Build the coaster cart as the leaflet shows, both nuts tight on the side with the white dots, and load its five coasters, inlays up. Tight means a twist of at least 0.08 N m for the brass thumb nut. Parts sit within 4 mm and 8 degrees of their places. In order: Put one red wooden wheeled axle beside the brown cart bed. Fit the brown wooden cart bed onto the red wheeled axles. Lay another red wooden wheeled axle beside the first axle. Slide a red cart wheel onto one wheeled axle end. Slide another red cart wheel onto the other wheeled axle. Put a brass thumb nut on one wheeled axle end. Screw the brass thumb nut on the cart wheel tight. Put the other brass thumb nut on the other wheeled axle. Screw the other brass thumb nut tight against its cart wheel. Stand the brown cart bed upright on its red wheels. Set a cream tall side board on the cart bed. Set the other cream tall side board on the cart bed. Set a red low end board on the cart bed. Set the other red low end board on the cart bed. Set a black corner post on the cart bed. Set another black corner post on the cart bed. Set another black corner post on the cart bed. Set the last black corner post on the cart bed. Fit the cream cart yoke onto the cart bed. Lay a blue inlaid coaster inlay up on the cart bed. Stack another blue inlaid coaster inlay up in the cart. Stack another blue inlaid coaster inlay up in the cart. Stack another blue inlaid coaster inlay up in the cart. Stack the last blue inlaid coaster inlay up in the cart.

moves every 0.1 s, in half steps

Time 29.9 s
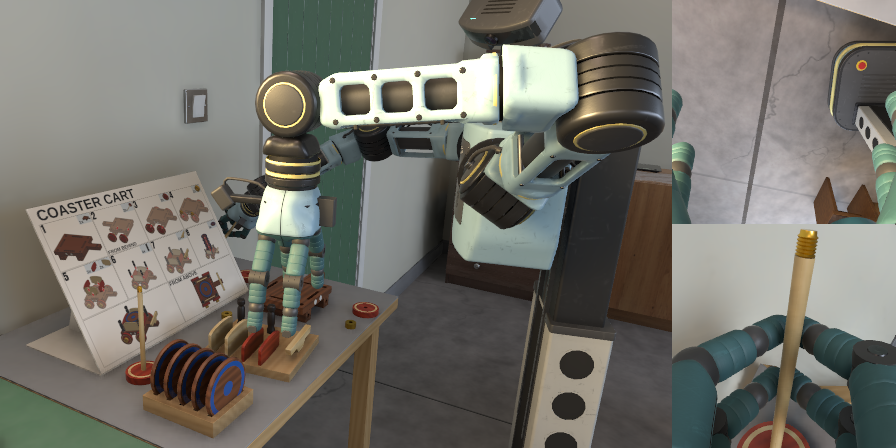C517 R433616618452562563584553512000t519497629i519506631m481503630r481494631e526547597 L493568399500600500518500598112t519566631i519434631m481434631r481566631e569506388

R496482485526500486500
R494484487525500488500
R493484486525500488500
R494486484525500488500
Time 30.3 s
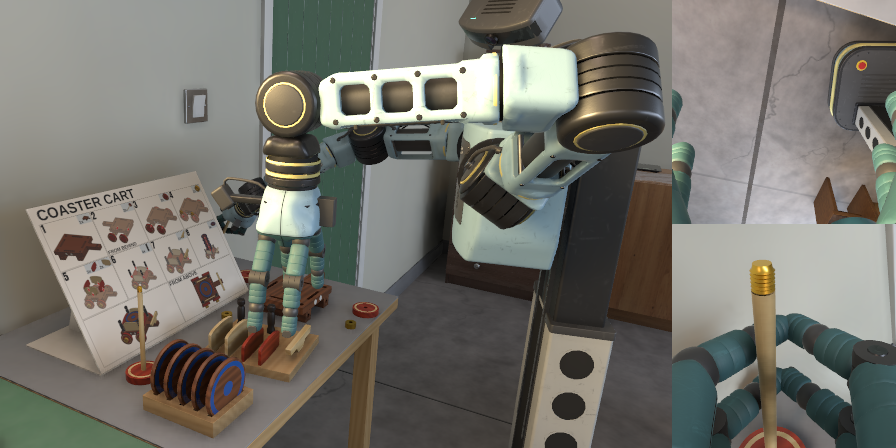C517 R432613615457555571588544519000t519497629i519506631m481503630r481494631e523548590 L493568399500600500518500598112t519566631i519434631m481434631r481566631e569506388

R491488484524494489500
R491490484521488490500
R490492486518482491500
R489492488516480491500
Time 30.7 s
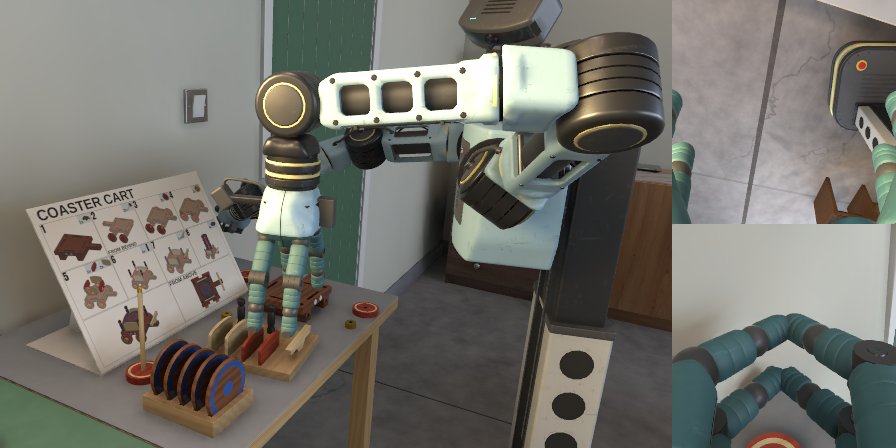C517 R430611612456548576589534530000t519497629i519506631m481503630r481494631e521550585 L493568399500600500518500598112t519566631i519434631m481434631r481566631e569506388

R489494488513478492500
R489494488513476492500
R489494488513476492500
R489496488513476492500
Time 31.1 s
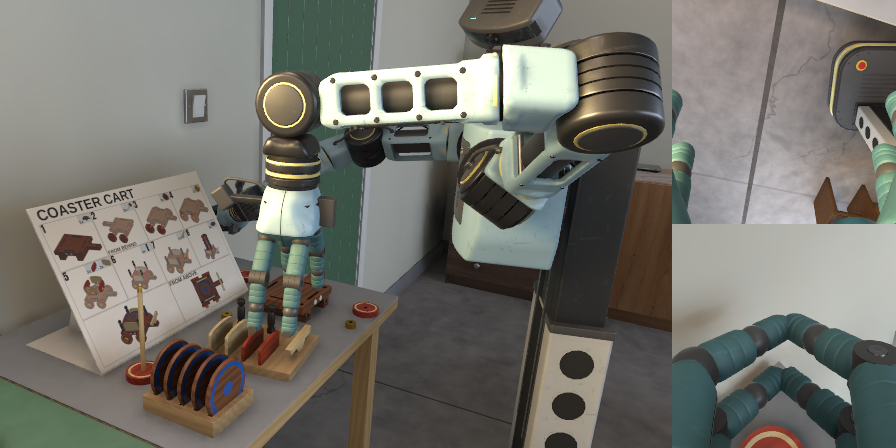C517 R427610610449545573586527544000t519497629i519506631m481503630r481494631e521548586 L493568399500600500518500598112t519566631i519434631m481434631r481566631e569506388

R487498487513476492500
R487498487513476492500e503506507
R487496487513476492500
R488498485513476492500
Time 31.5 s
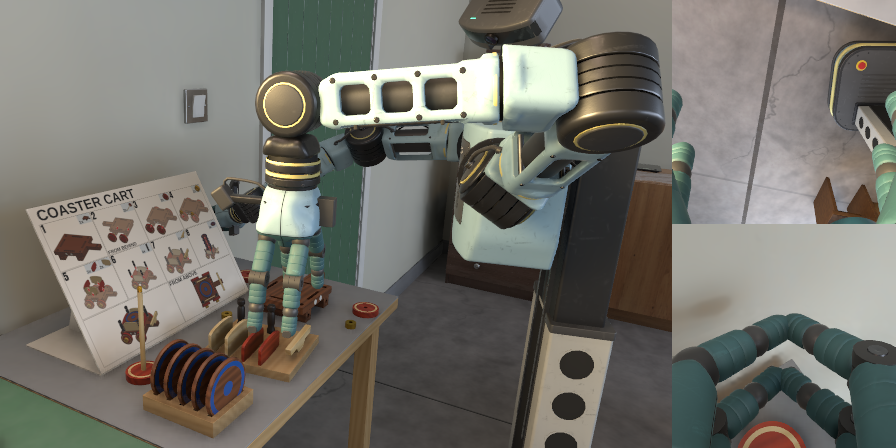C517 R424610607441542569580518558000t519497629i519506631m481503630r481494631e521548587 L493568399500600500518500598112t519566631i519434631m481434631r481566631e569506388

R488498485513476492500
R488500485513476492500
R490500486513476492500
R490500486513476492500
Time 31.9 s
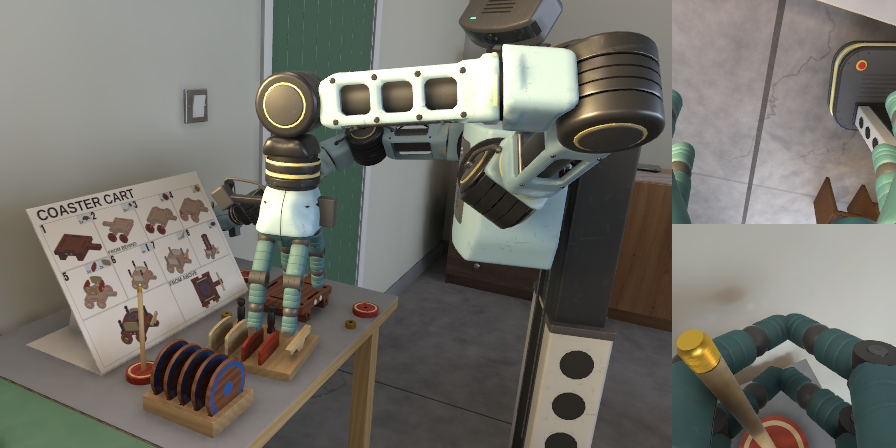C517 R422610604434540563571509569000t519497629i519506631m481503630r481494631e521548587 L493568399500600500518500598112t519566631i519434631m481434631r481566631e569506388

R489500488513476492500
R489500488512476493500
R493500493508484496500
R498500496504492498500
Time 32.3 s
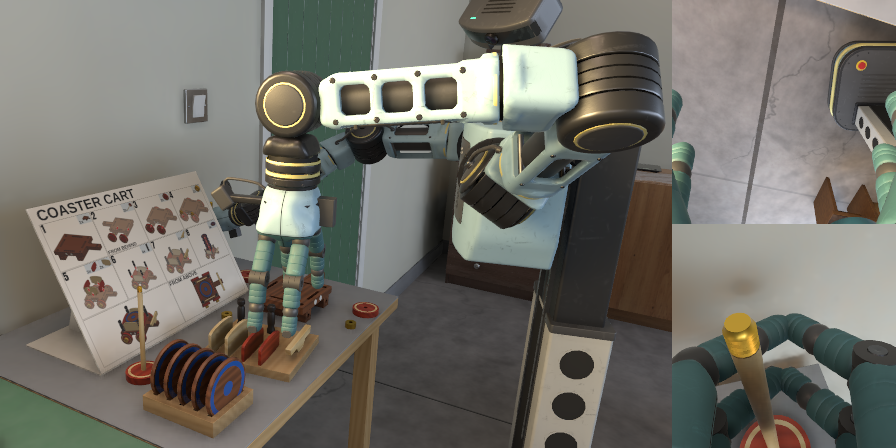C517 R419610602427539557562501579000t519497629i519506631m481503630r481494631e522547588 L493568399500600500518500598112t519566631i519434631m481434631r481566631e569506388

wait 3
Rt500524483i500461467m500464469r500538468
Rt500514490i500472479m500474481r500528479
Rt500494499i500497495m500500496r500503495
Rt500480502i500517500m500520501r500484500
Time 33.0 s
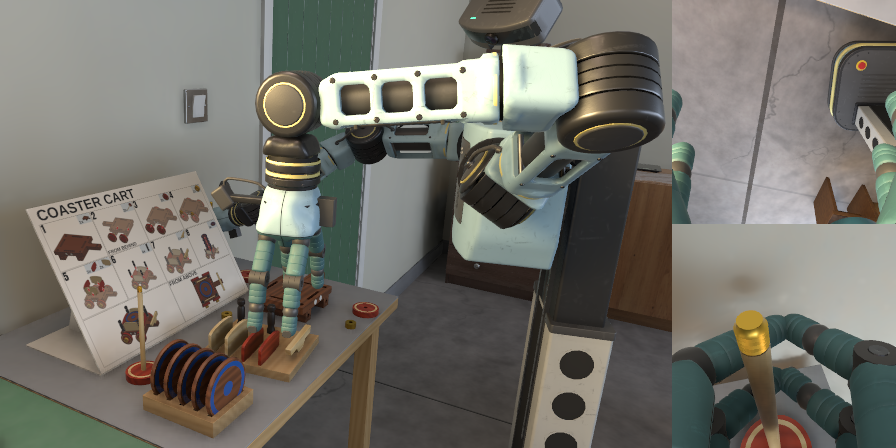C517 R419610602427539556561500579000t519495629i519505630m481504629r481493630e522547588 L493568399500600500518500598112t519566631i519434631m481434631r481566631e569506388

Rt500480502i500520501m500522502r500482501
Rt500485502
hold
Rm500504500r500496500
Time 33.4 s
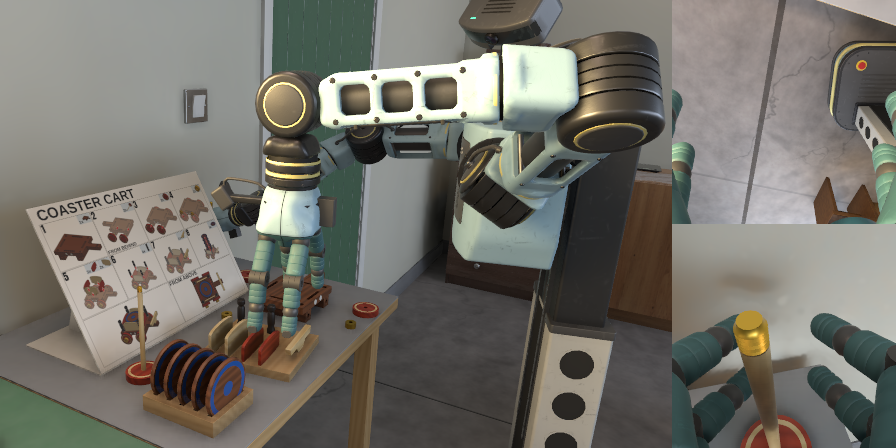C517 R419610602427539556561500579032t519476631i519524631m481524631r481477631e522547588 L493568399500600500518500598112t519566631i519434631m481434631r481566631e569506388

Ri500501500
hold
hold
R516494484
R532490466
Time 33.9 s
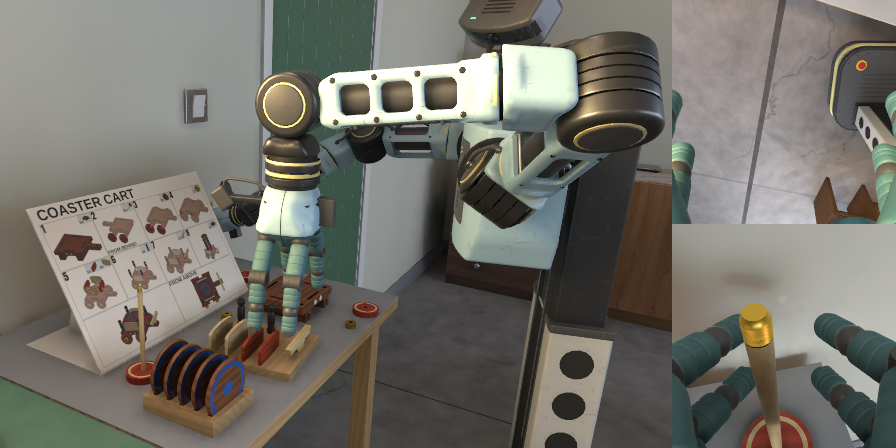C517 R420610600427539556561500579034t519475631i519525631m481525631r481475631e522546588 L493568399500600500518500598112t519566631i519434631m481434631r481566631e569506388

R548482453
R558476450
R561468452
R564458454
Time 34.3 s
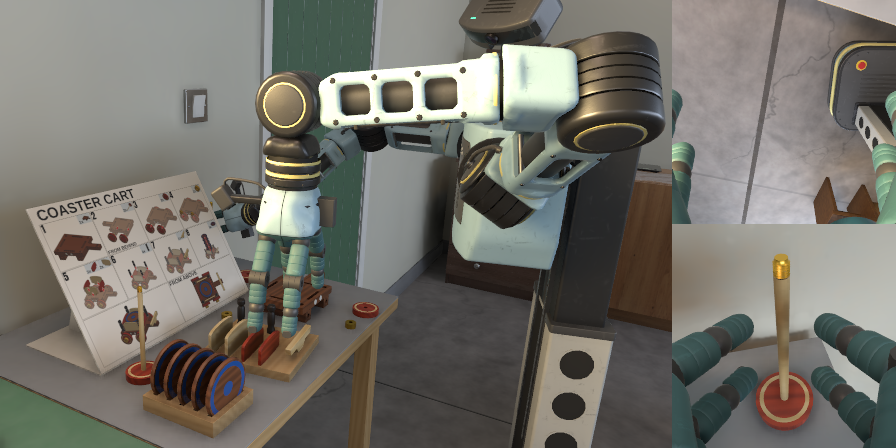C517 R428607592427539556561500580034t519475631i519525631m481525631r481475631e523540592 L493568399500600500518500598112t519566631i519434631m481434631r481566631e569506388

R566434462
R569412472
R570394482e538420537
R572388486e545418537
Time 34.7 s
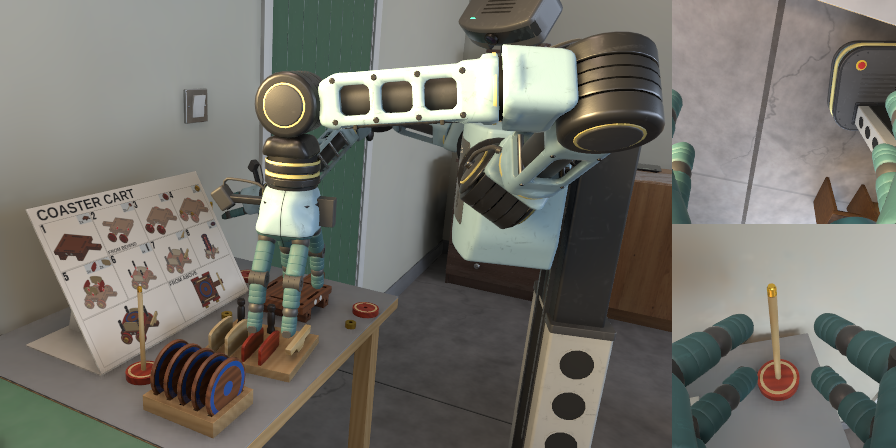C517 R441591586426539555560501580034t519475631i519525631m481525631r481475631e528529598 L493568399500600500518500598112t519566631i519434631m481434631r481566631e569506388

R573384488e550422536
R573384491e554428534
R573386491
R570394492
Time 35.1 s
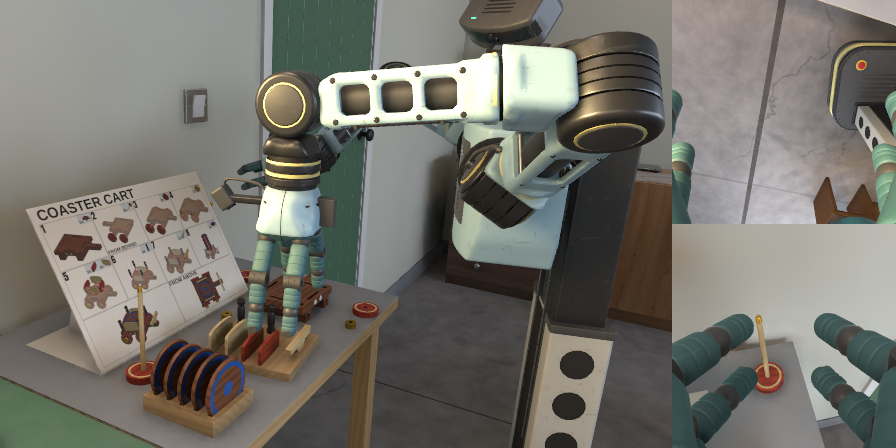C517 R454571584426539555560501580034t519475631i519525631m481525631r481475631e537516605 L493568399500600500518500598112t519566631i519434631m481434631r481566631e569506388

R565416493
R552440494
R534468499
hold
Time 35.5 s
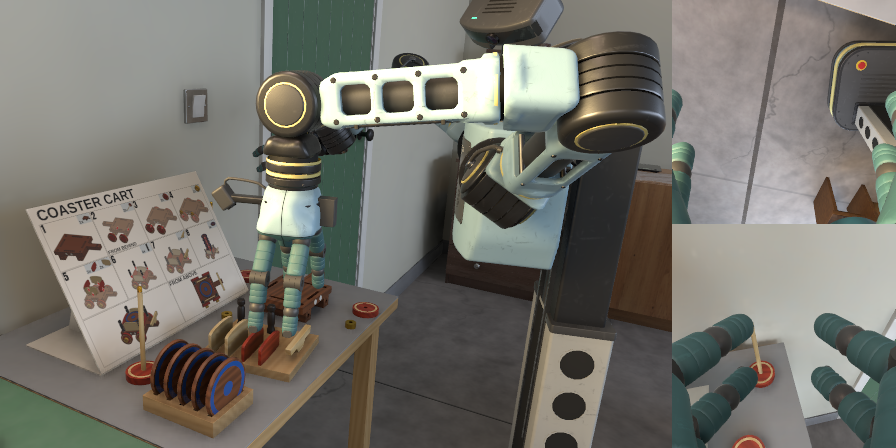C517 R462562583427539556561500580034t519475631i519525631m481525631r481475631e545510608 L493568399500600500518500598112t519566631i519434631m481434631r481566631e569506388

hold
hold
hold
B500500501
B503503511
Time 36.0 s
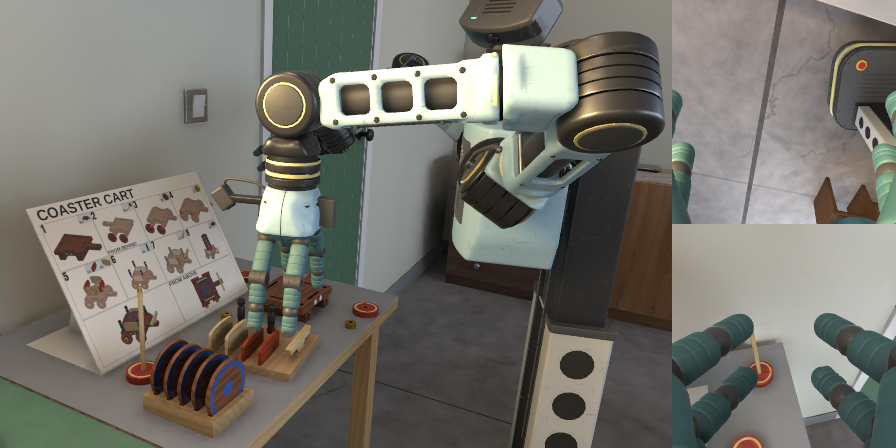C517 R462562583427539556561500579034t519475631i519525631m481525631r481475631e545510608 L493568399500600500518500598112t519566631i519434631m481434631r481566631e569506388

B508509529
B512514545
B513515551
B512514546
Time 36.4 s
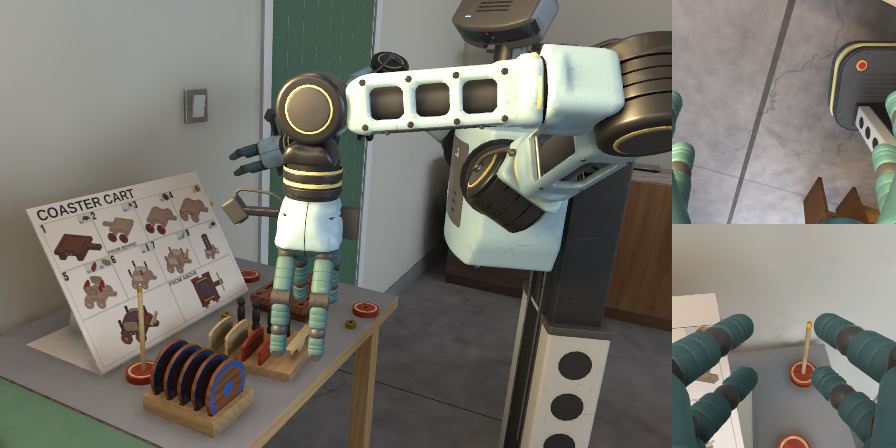C517 R448562564421539547552500586034t519475631i519525631m481525631r481475631e528510598 L500568385500600500507500600112t519566631i519434631m481434631r481566631e577506382

B508510532
B504505516
R508498510 B504504516
B509507530
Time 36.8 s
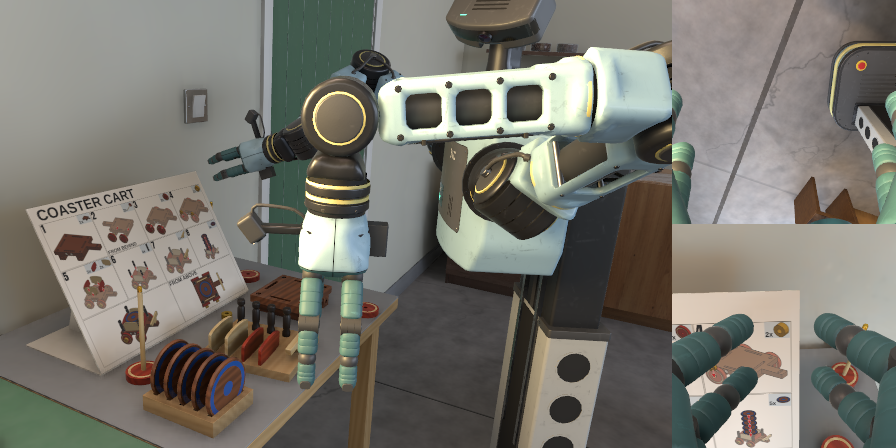C517 R442561551418539542545500589034t519475631i519525631m481525631r481475631e518510591 L506567376500600500499500600112t519566631i519434631m481434631r481566631e583506379

B514511546
B516512551
B514511545
B509508530
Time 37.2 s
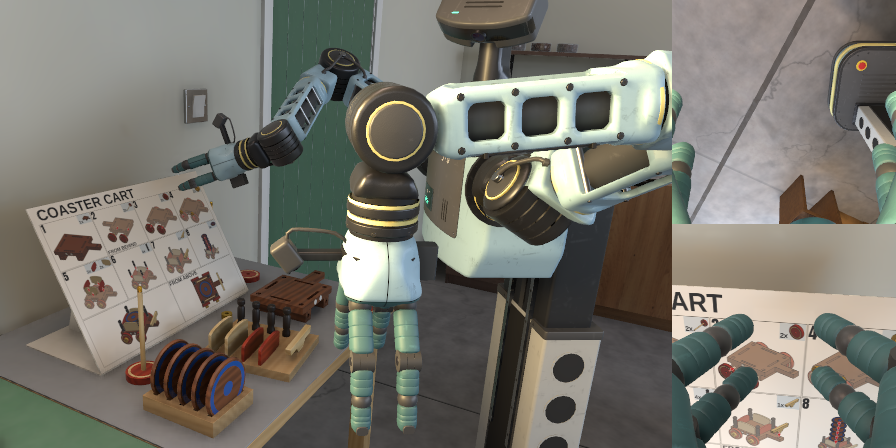C517 R428562525413539530533500595034t519475631i519525631m481525631r481475631e499510576 L516569360500600501486500599112t519566631i519434631m481434631r481566631e592506375

hold
hold
hold
hold
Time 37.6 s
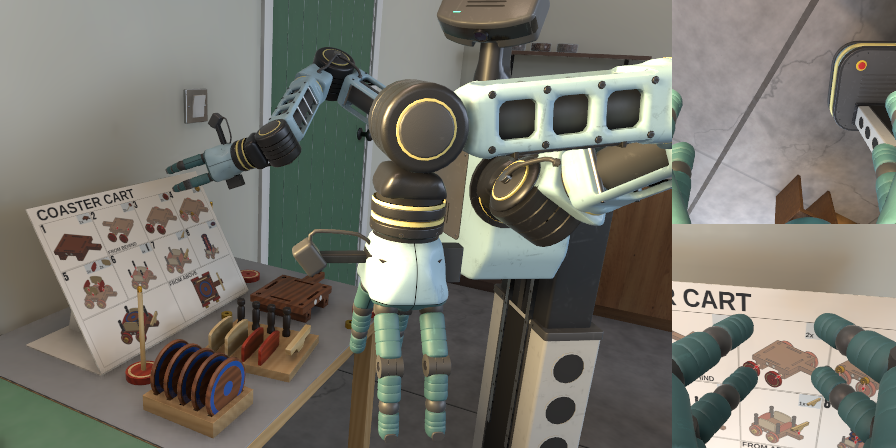C517 R428561522412539528531500595034t519475631i519525631m481525631r481475631e497510574 L520567360500600500484500599112t519566631i519434631m481434631r481566631e594506374

hold
hold
hold
hold
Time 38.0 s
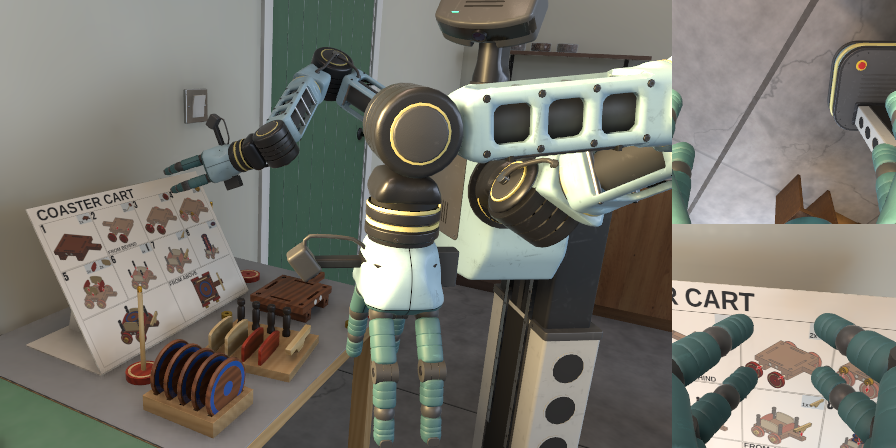C517 R428562521412539528531500595034t519475631i519525631m481525631r481475631e497510573 L519568359500600500484500599112t519566631i519434631m481434631r481566631e594506374

hold
hold
hold
hold
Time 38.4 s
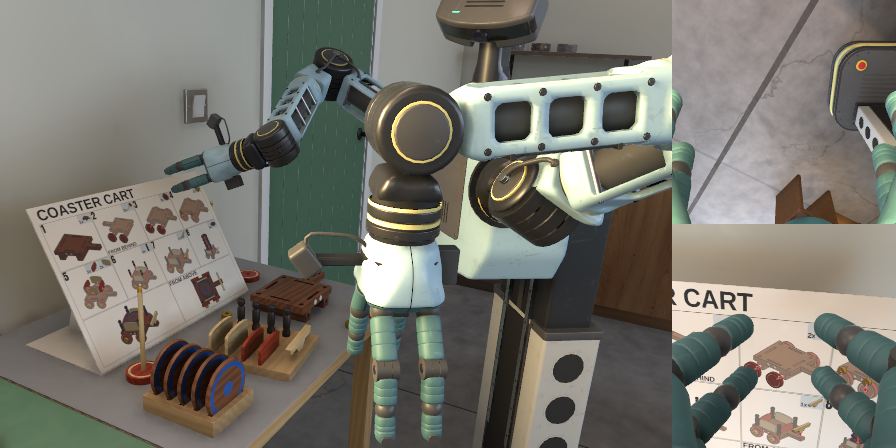C517 R428562522412539528531500595034t519475631i519525631m481525631r481475631e497510573 L519568359500600500484500599112t519566631i519434631m481434631r481566631e594506374

R502472516498498496500
R502446530497494491500
R499426552493488478500
R499422569491484470500
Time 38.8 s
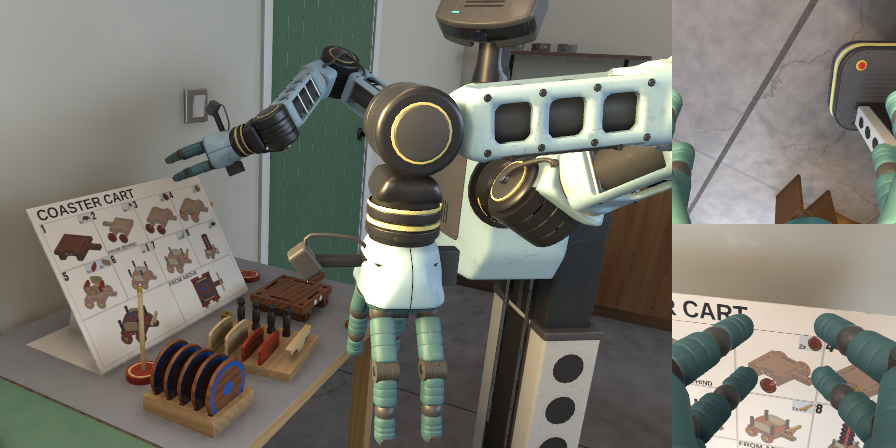C517 R427556524413543526529500596034t519475631i519525631m481525631r481475631e502509580 L519568359500600500484500599112t519566631i519434631m481434631r481566631e594506374

R497426584490480465500
R497436594491478463500m500499500
R494450602492478461500
R494466609495478461500t500501500i500499500r500502500
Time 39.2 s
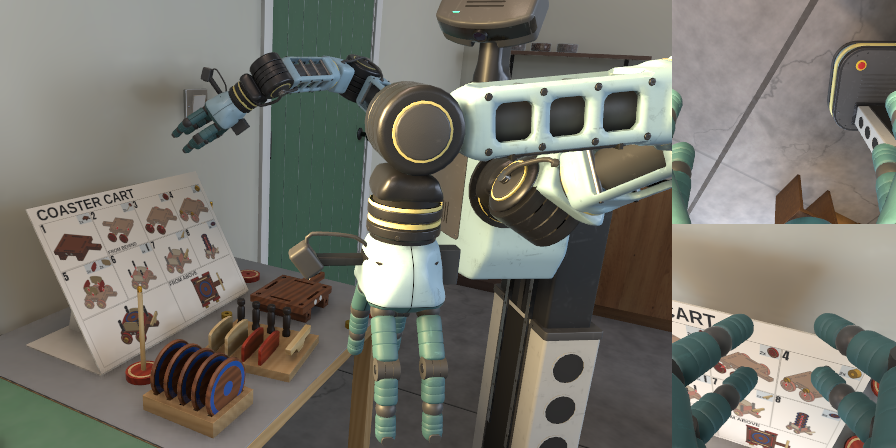C517 R427545538422561514517500598034t519475631i519525631m481525631r481475631e514513595 L519568359500600500484500599112t519566631i519434631m481434631r481566631e594506374

R494486614495478461500r500501500
R494506614498478460500
R495526612499480461500
R494540607499480461500i500499500m500499500r500502500
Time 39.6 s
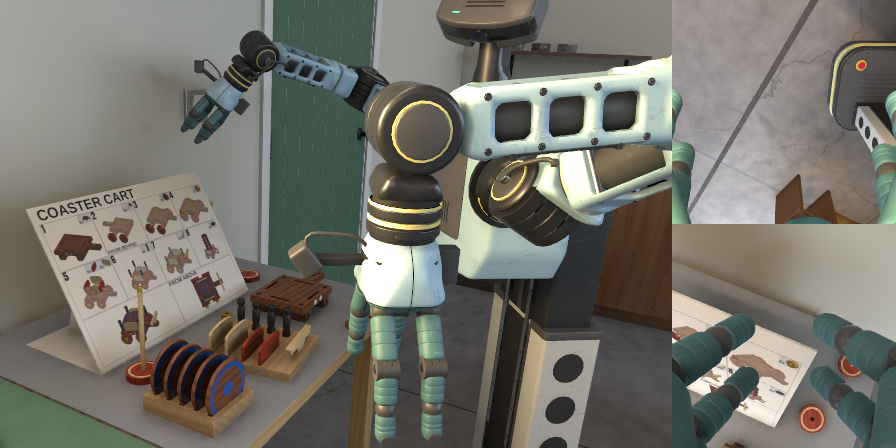C517 R426544560440580501503500600032t519476631i519524631m481525631r481476631e519520601 L519568359500600500484500599112t519566631i519434631m481434631r481566631e594506374

R494556602502480461500r500501500
R496566596502478461500t500501500i500499500r500501500
R495576590505478460500
R495582583505478460500i500499500m500499500r500502500
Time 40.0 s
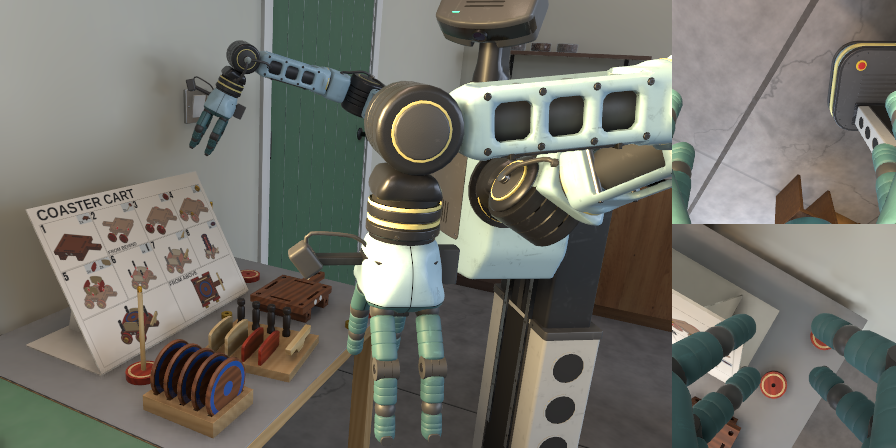C517 R425554574459591496491501600031t519477631i519523631m481524631r481477631e517523601 L519568359500600500484500599112t519566631i519434631m481434631r481566631e594506374

R495588576507480461500r500500501
R495592569508480462500r500499500
R497596563510480463500r500499500
R498596554512480464500
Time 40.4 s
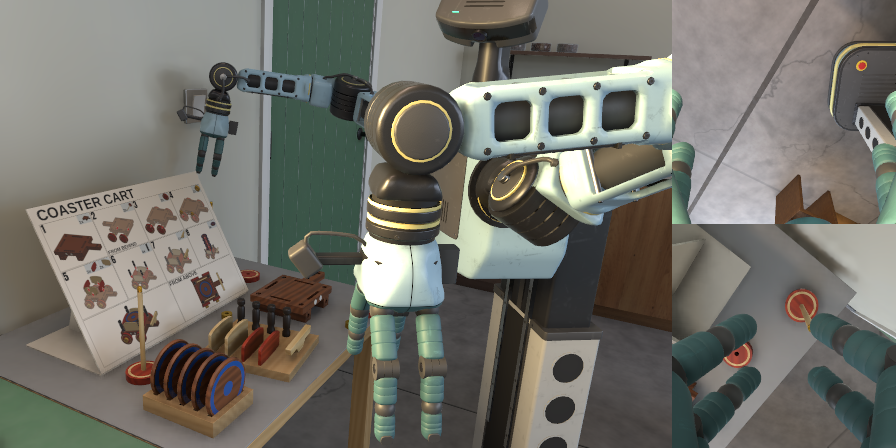C517 R424572589485599496477501597030t519477631i519523631m481523631r481477631e509524596 L519568359500600500484500599112t519566631i519434631m481434631r481566631e594506374

R499584540510484471500
R499568526508488481500
R501542513504494491500
hold
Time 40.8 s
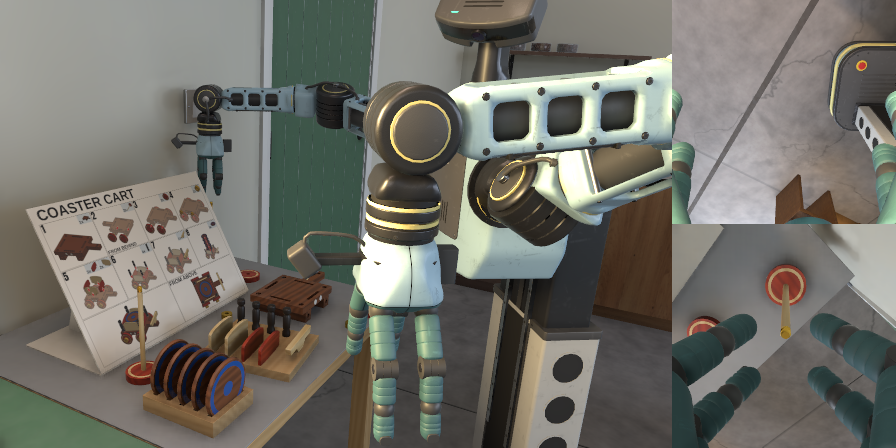C517 R424584595500600499470501595030t519477631i519523631m481523631r481477631e501528589 L519568359500600500484500599112t519566631i519434631m481434631r481566631e594506374

R503504502
R502498501502500501500
hold
R504502501
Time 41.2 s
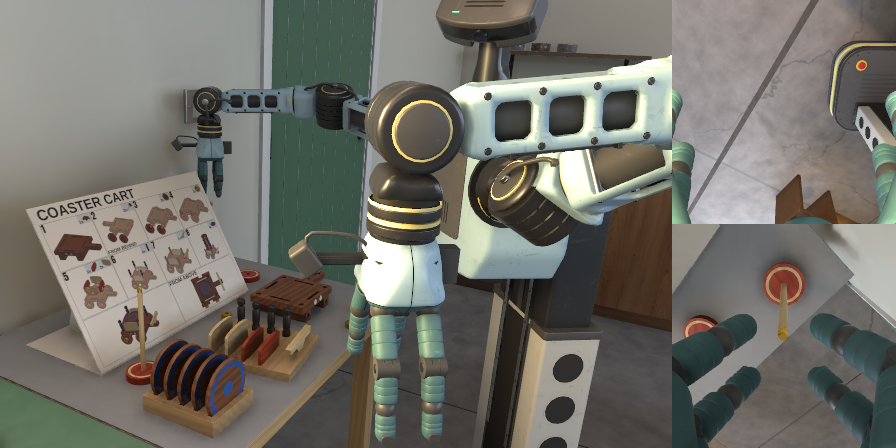C517 R424585595500600500469500595030t519477631i519523631m481523631r481477631e501528589 L519568359500600500484500599112t519566631i519434631m481434631r481566631e594506374

R518522505
R534542511
R534558511
R524562507
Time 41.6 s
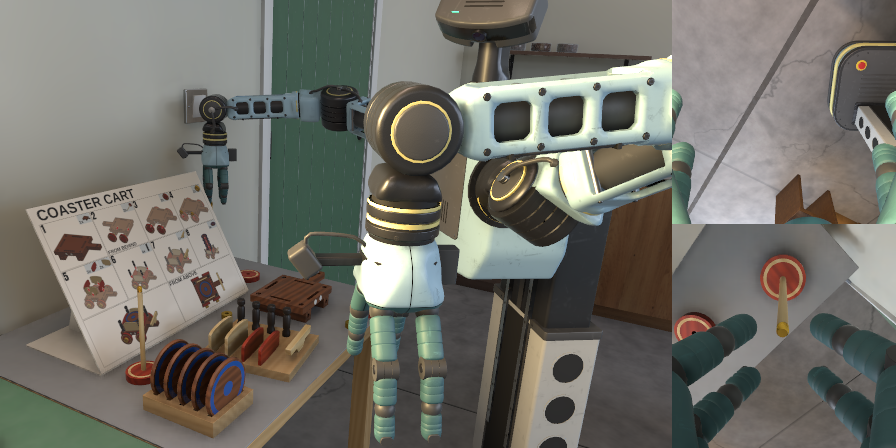C517 R427590596500600500469500595029t519477631i519523631m481523631r481477631e505530594 L519568359500600500484500599112t519566631i519434631m481434631r481566631e594506374

R512546503
R506526499
R501508498
hold
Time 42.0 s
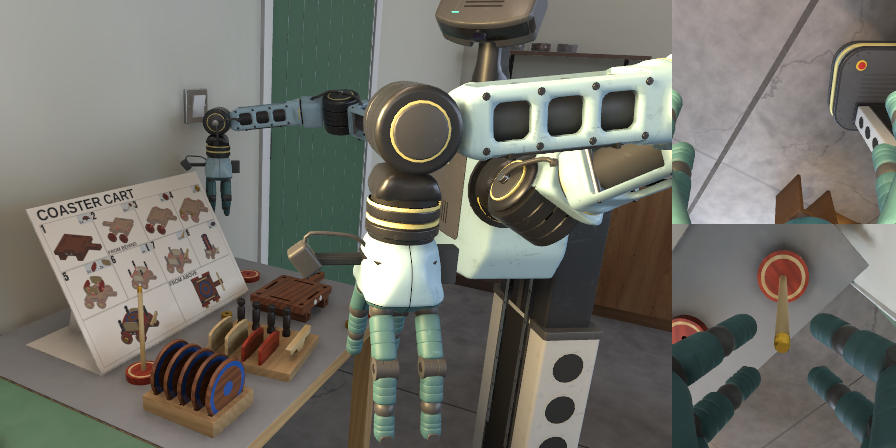C517 R429597596500600500469500595029t519477631i519523631m481523631r481477631e505532595 L519568359500600500484500599112t519566631i519434631m481434631r481566631e594506374

hold
Rt500504500i500495500m500495500r500505500
hold
Rt500504500r500505500
Rt500504500i500495500m500495500r500505500
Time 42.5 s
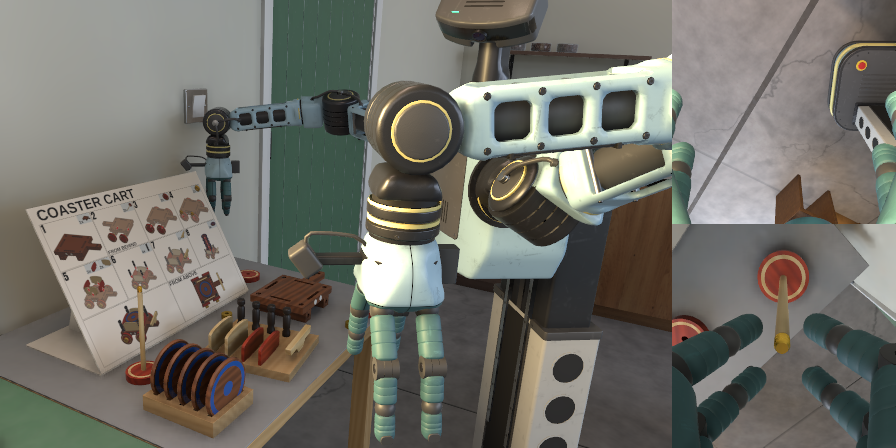C517 R429597597500600500469500595022t519481631i519519631m481519631r481481631e505532595 L519568359500600500484500599112t519566631i519434631m481434631r481566631e594506374

Rt500504500i500495500m500495500r500505500
Rt500504500r500505500
Rt500504500i500495500m500495500r500505500
Rt500504500i500495500m500495500r500505500
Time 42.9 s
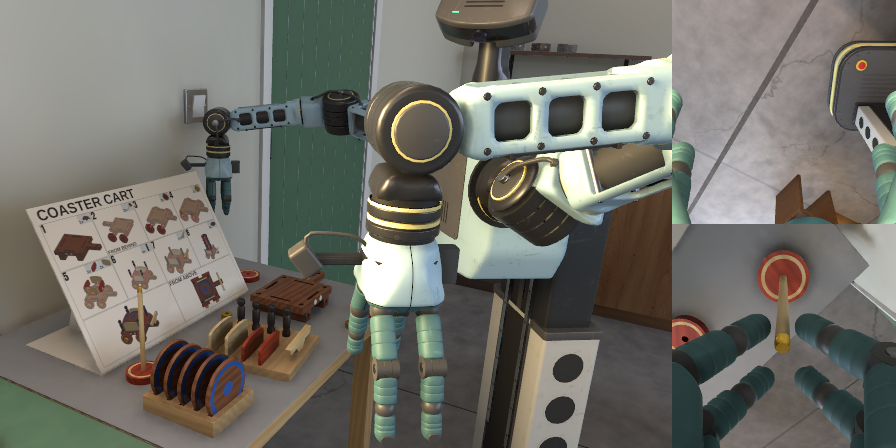C517 R429597596500600500469500595013t519485631i519514631m481514631r481486631e505532595 L519568359500600500484500599112t519566631i519434631m481434631r481566631e594506374

Rt500504500
Rt500503499i500495498m500495498r500506498
Rt500510496i500485493m500485493r500516493
Rt500516492i500476487m500477487r500524487
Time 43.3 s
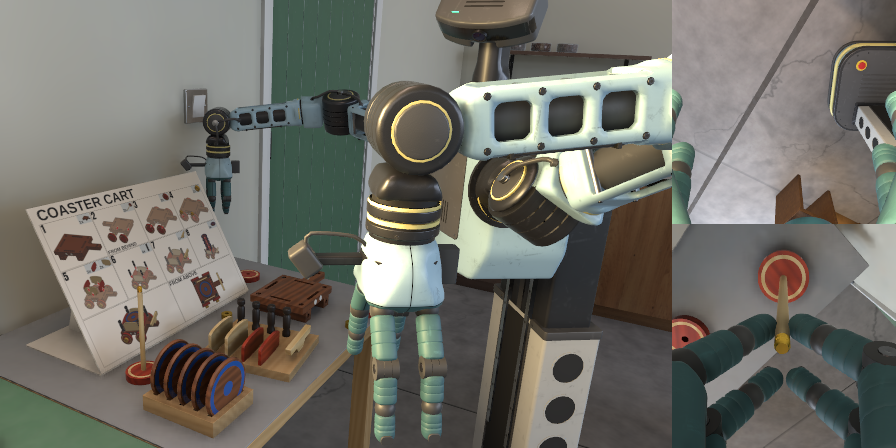C517 R429597596500600500469500595005t519489631i519510631m481509630r481492630e505532595 L519568359500600500484500599112t519566631i519434631m481434631r481566631e594506374

Rm500480489r500520488
Ri500479488m500482490r500518489
Rt500513494i500480489m500483491r500517490
hold
hold
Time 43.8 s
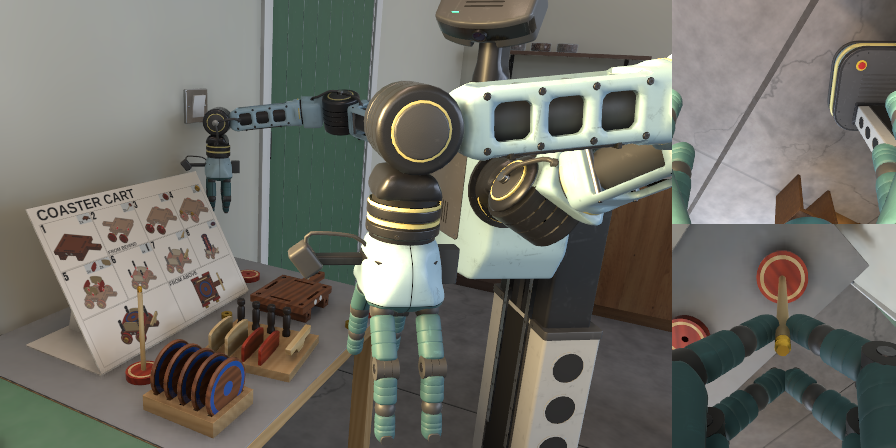C517 R429597597500600500469500595002t519490630i519509630m481506629r481495629e505532595 L519568359500600500484500599112t519566631i519434631m481434631r481566631e594506374

Rt500512495i500480490r500516491
hold
R503498499
Ri500481490m500484491
Ri500482491m500485492r500515492
R503498499t500511495
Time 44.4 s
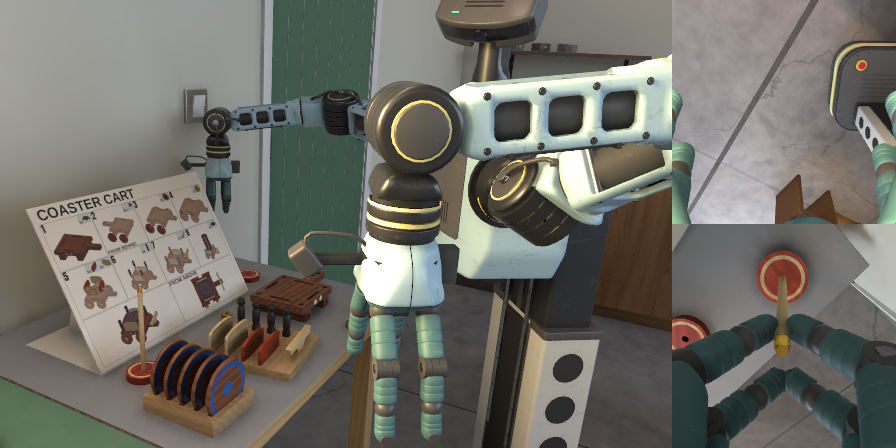C517 R429597596500600500469500595002t519490630i519508630m481506629r481495629e505532595 L519568359500600500484500599112t519566631i519434631m481434631r481566631e594506374

Ri500483491m500486493r500514492
hold
R503496499
R503486499
R503478499i500484492r500514493
R503478499
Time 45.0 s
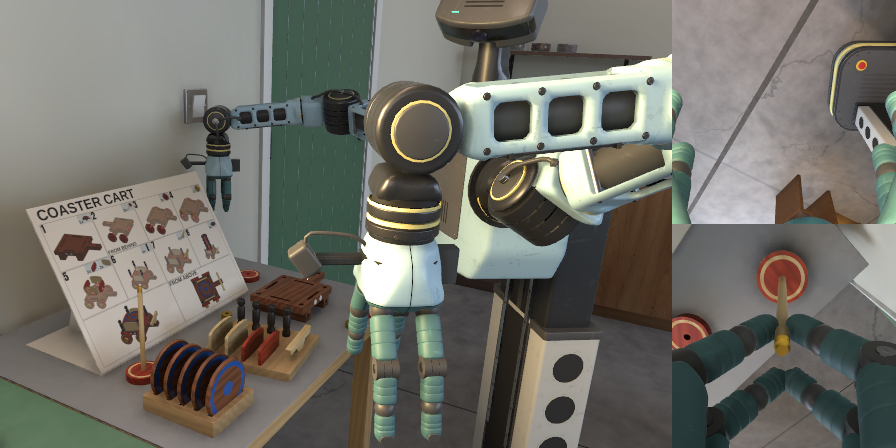C517 R429596596500600500469500595002t519490630i519508630m481506629r481495629e505532595 L519568359500600500484500599112t519566631i519434631m481434631r481566631e594506374

hold
hold
hold
R524484497500498500500t500510496m500487494r500513493
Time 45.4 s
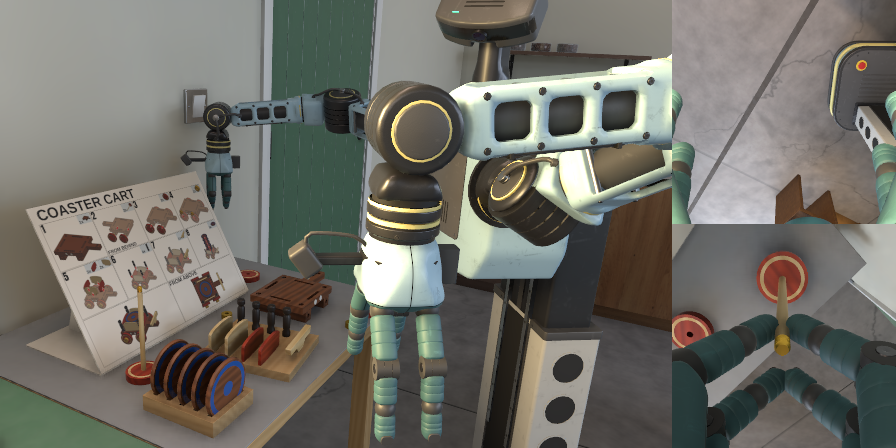C517 R429594596500600500469500595002t519490630i519509630m481506629r481495629e506531595 L519568359500600500484500599112t519566631i519434631m481434631r481566631e594506374

R549470492500494500500t500509496i500485493m500488494r500512494
R580460481500490500500i500486493m500489494r500511494
R601458471500484500500m500489495
R611462459500482500500t500508497i500487494
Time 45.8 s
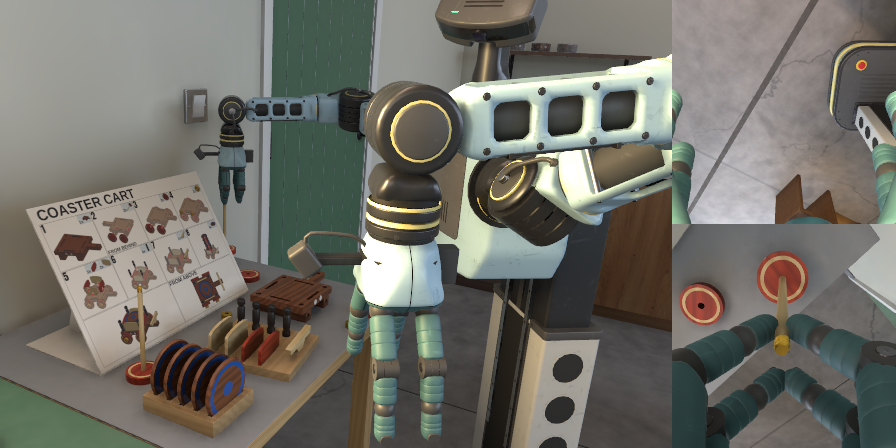C517 R440589594499600500465499594002t519490630i519509630m481506629r481495629e517532603 L519568359500600500484500599112t519566631i519434631m481434631r481566631e594506374

R612464447499480497500m500490495r500510495
R607468437499480497500
R600470425499480497500
R591472414499482497500
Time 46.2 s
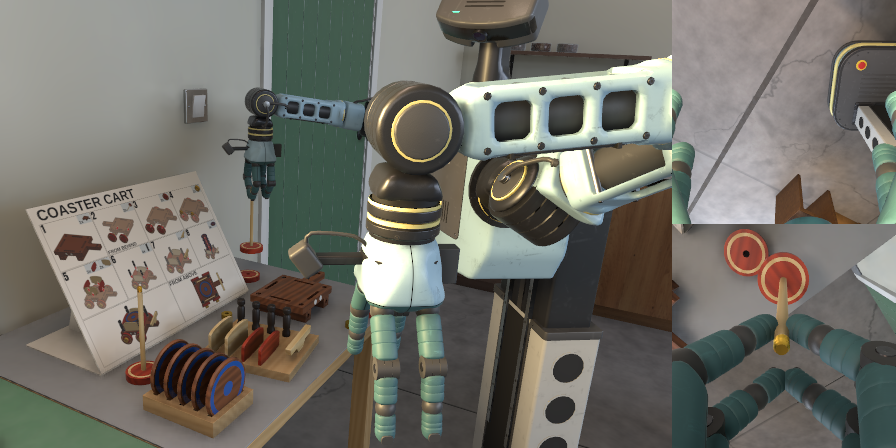C517 R458583583498600501454499589003t519490630i519509630m481506629r481495629e530539610 L519568359500600500484500599112t519566631i519434631m481434631r481566631e594506374

R580472405498482496500
R565472395498482496500
R552476386498480496500
R535480379499480497500
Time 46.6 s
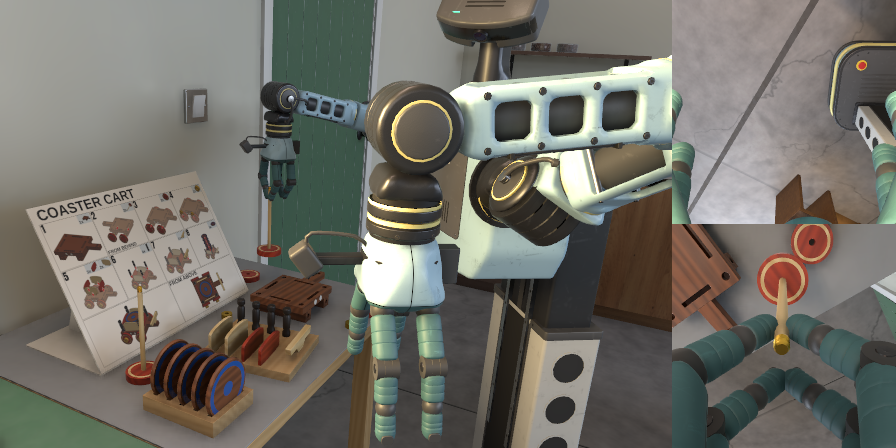C517 R470578566499600501444499583003t519490630i519509630m481506629r481495629e531539610 L519568359500600500484500599112t519566631i519434631m481434631r481566631e594506374

R523482376499480497500e441442473
R507484375498480499500
R494488376497480498500
R480494379497482498500
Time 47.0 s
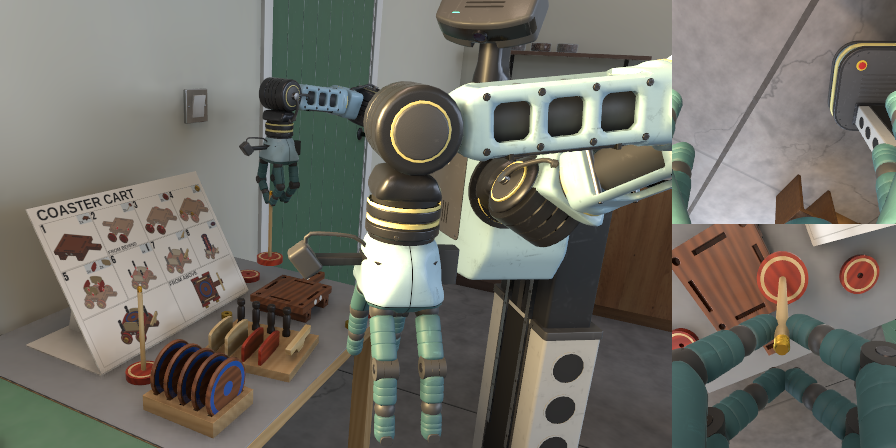C517 R472576547499600501436499577003t519490630i519509630m481506629r481495629e519528604 L519568359500600500484500599112t519566631i519434631m481434631r481566631e594506374

R473502386497482498500
R473512407497486501500
R478518432497488501500
R487514462
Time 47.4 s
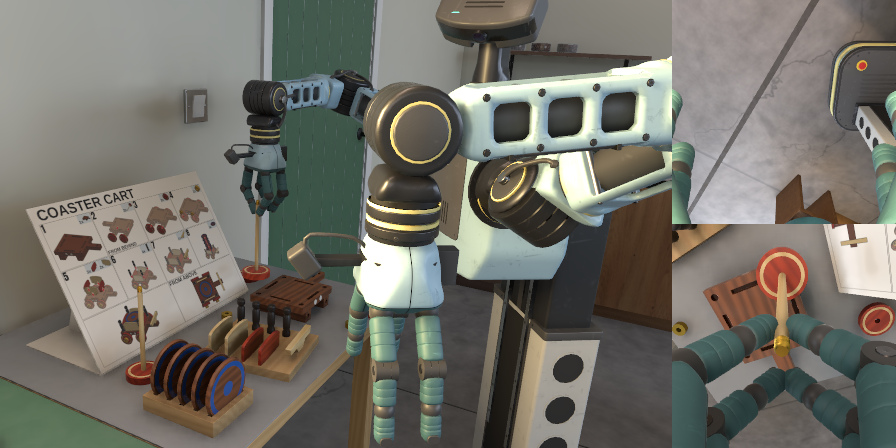C517 R468577529501600501429500570003t519490630i519509630m481506629r481495629e507521593 L519568359500600500484500599112t519566631i519434631m481434631r481566631e594506374

hold
R501502496
hold
hold
